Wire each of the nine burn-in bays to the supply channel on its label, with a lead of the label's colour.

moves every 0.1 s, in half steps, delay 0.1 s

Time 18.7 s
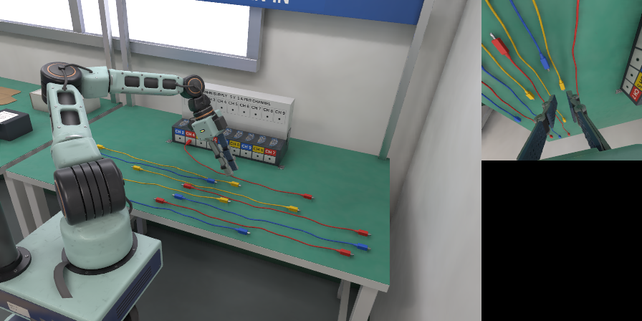C530 R501652497547586480539500592026e393580467

R503516503
R506526504
R508534503500498500500
R505534502
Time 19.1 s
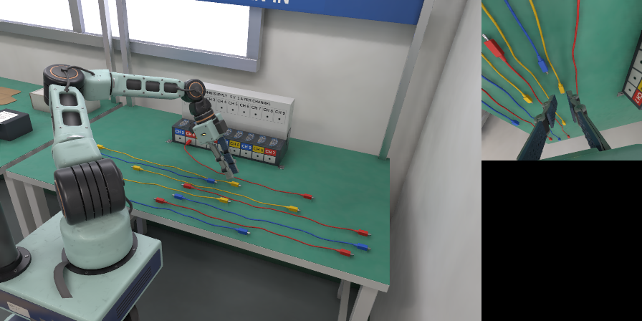C530 R502658498547586480539500592026e395582468

R503528501
R500522500
R500518500
hold
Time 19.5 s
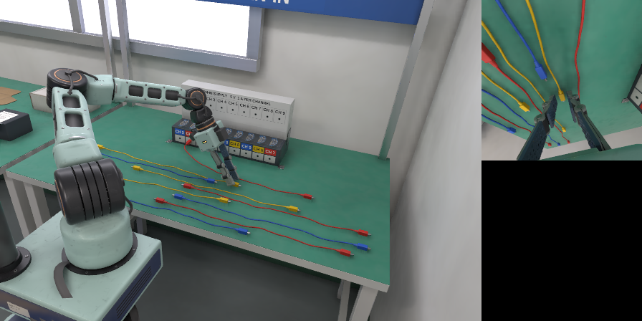C530 R503663498547586481539500592026e395585469

hold
R500500500500500500474
hold
hold
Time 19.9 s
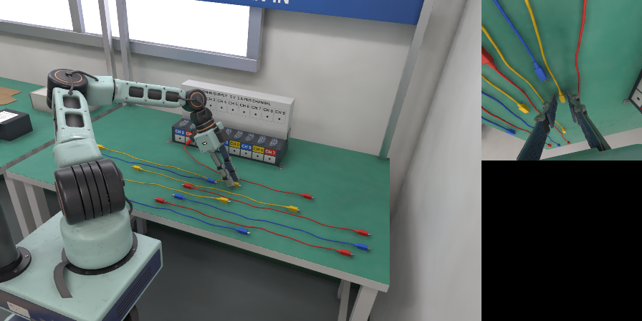C530 R503663498547586481539500592013e395585469

hold
hold
hold
hold
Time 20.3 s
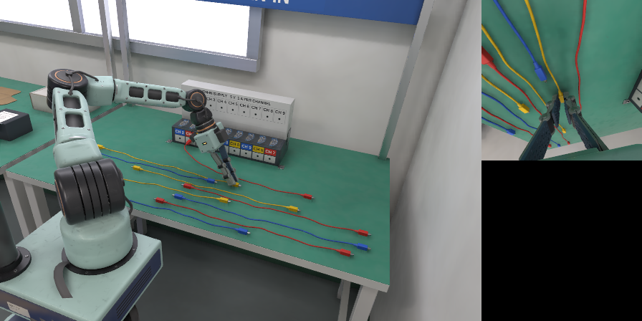C530 R503663498547586481539500592011e395585469

hold
R498488501500496500500e494498496
R494474502500490500500e487488490
R489456505500480500500
R489446505500472500500
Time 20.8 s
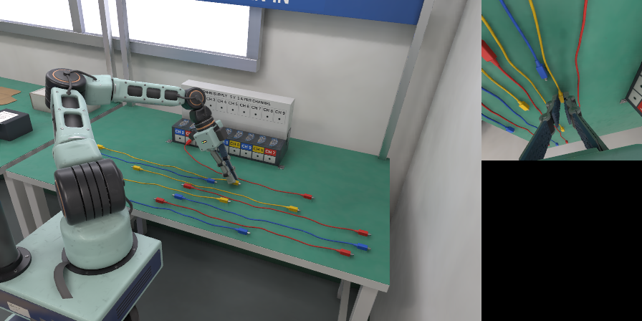C530 R502659498548586483533500594011e393581467

R495450509500466500500
R506466515500464500500
R512478519498462501500
R516482517500462500500e515452485
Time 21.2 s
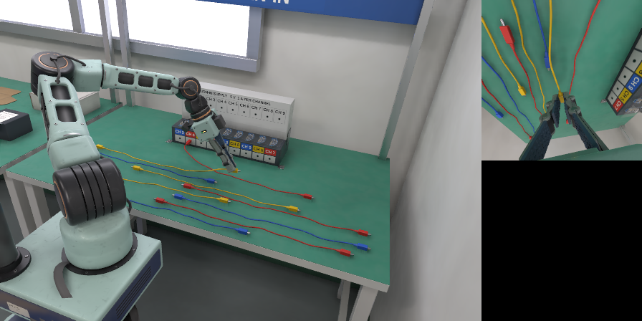C530 R502650501550586496508500600011e392569462

R516482517502462499500
R516484517500462500500
R517486519500462500500
R517492519500462500500
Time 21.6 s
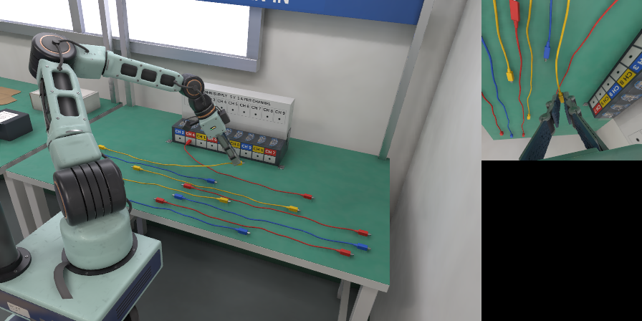C530 R505647505549587510479500598011e398557458

R516496517502462499500
R517502519502460499500
R517508519500460500500e572446484
R519512520500460500500e579454486
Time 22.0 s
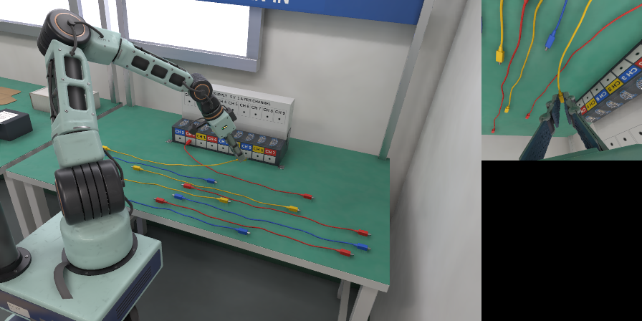C530 R509647509544586524452500588011e412544454

R517514519500462500500e585456481
R519512518500462500500e589462479
R519510520500460500500e588470482
R519512520500460500500e585482485
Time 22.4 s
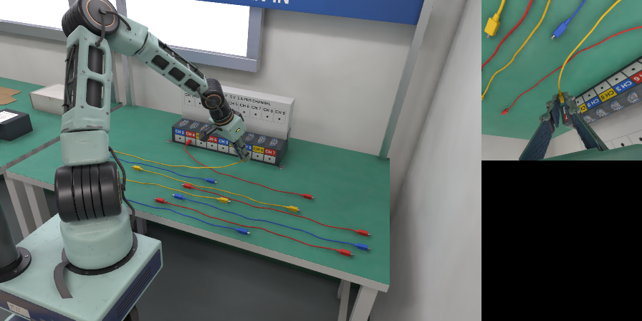C530 R513650513536587535429500570011e430537450

R518516523500460500500e577494493
R521520528500462500500e570508505
R521526534500468500500e558522518
R520530537500474500500e546532526
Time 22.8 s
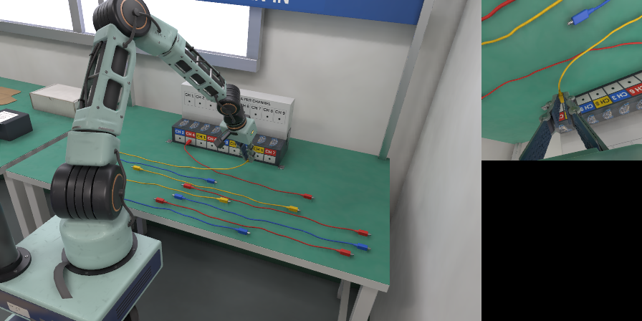C530 R518654518524587543412501548011e445538452

R516528532500480500500
R511518521500488500500
R505508511502494499500
R502502506502498499500
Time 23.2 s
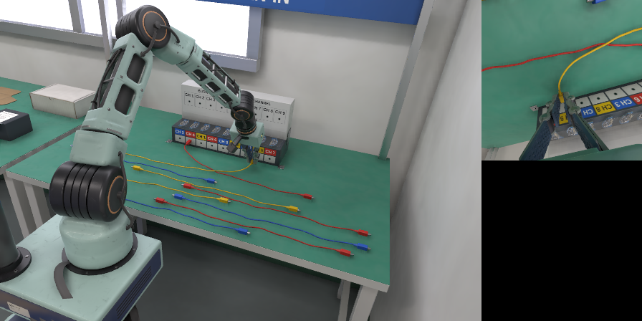C530 R521659524518587546407500536011e450543455

hold
hold
hold
hold
R506500508498500501500
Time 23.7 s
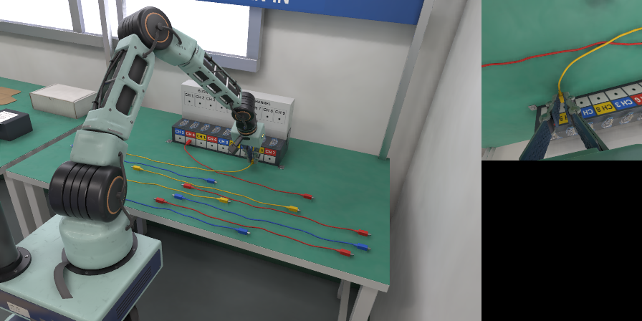C530 R521659525518587546406500535011e451543455

R510498518
R510500522
R509500520
R510500522
